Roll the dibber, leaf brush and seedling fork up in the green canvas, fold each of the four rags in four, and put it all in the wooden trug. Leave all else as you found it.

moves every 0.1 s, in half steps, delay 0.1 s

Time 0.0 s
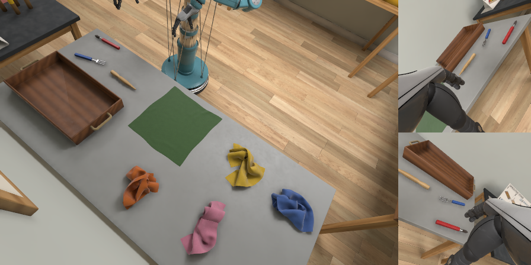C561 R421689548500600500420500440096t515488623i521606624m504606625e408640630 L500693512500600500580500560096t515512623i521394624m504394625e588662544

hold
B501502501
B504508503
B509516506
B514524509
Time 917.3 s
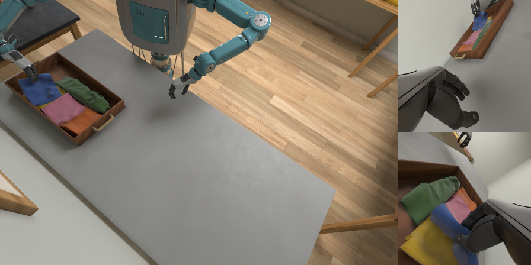C561 R323722430505597477586484452001t516541623i521557625m504556624e336654503 L499715419492600496589509545036t515479624i521428626m504428625e582644466

R495510503
R495510503
R495510503
R495510503499500503500
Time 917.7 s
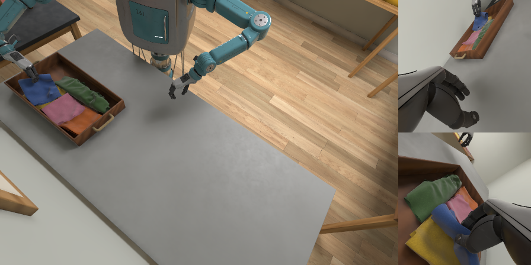C561 R321724431504597476586484452001t516541623i521557625m504556624e336655503 L499715419492600496589509545036t515479624i521428626m504428625e582644466

R497510502
R496512505
R498512504
R495510503
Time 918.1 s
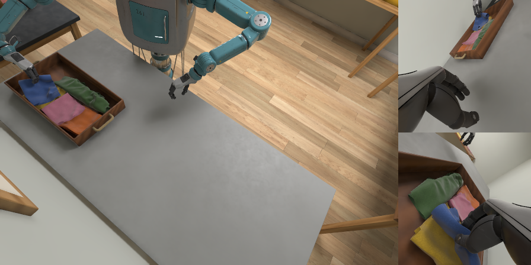C561 R320726432503597476586485452001t516541623i521557625m504556624e337657502 L499715419492600496589509545036t515479624i521428626m504428625e582644466

R495510503
R495512503498500501500
R497512502
R497510502
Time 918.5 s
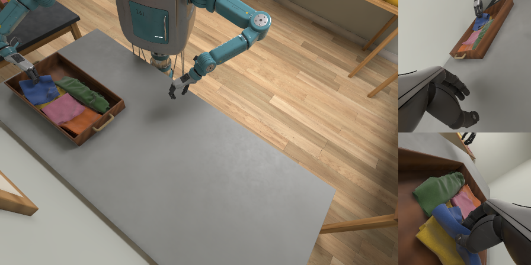C561 R319729432503597476586485452001t516541623i521557625m504556624e338659502 L499715419492600496589508545036t515479624i521428626m504428625e582644466

R497510502
R497512502
R497512502
R498510501
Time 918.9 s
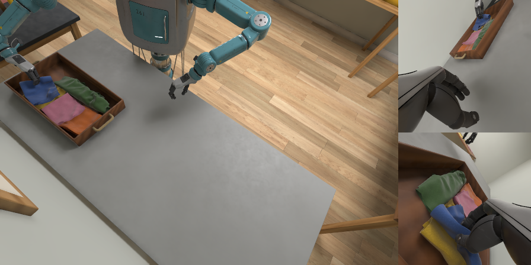C561 R319731433503597475586485452001t516541623i521557625m504556624e339661500 L499715419492600496589508545036t515479624i521428626m504428625e582644466

R498512504
R498512504498500501500
R499512503
hold
